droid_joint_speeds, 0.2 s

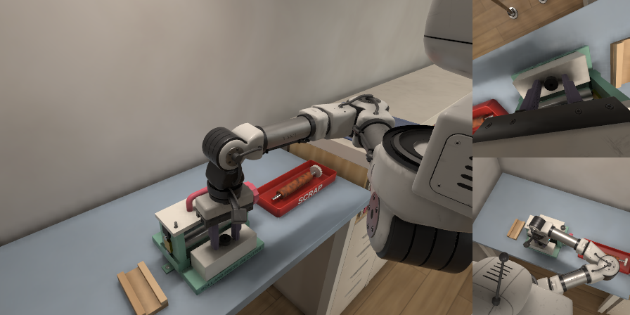R joints 57 89 -89 140 -89 91 -89, 548 71 80, 0 1 -100, 16 99 1, 42. Torso joints 658. Base. Camera 182 360 555, 65 -57 -50, -66 -75 0

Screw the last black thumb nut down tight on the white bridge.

[0.00, 0.00, 0.00, 0.00, 0.00, 0.00, 0.01, 0.99, 0.000, 0.000, 0.000, 0.00]
